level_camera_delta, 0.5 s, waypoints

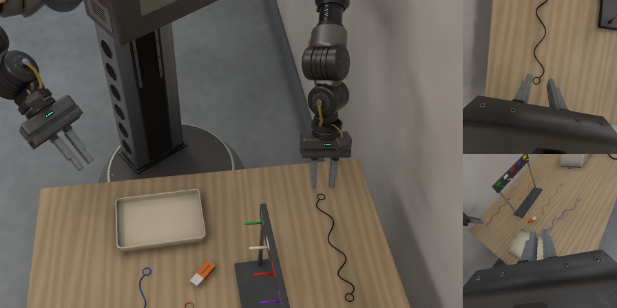R -290 859 725, 60 60 -52, -68 4 -73, 12. L 215 1065 833, 0 90 -43, -100 0 -1, 31. Camera 1123, 0 76 65, 100 0 0

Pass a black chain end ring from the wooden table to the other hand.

R499505499501500500500 L503544496500499499500
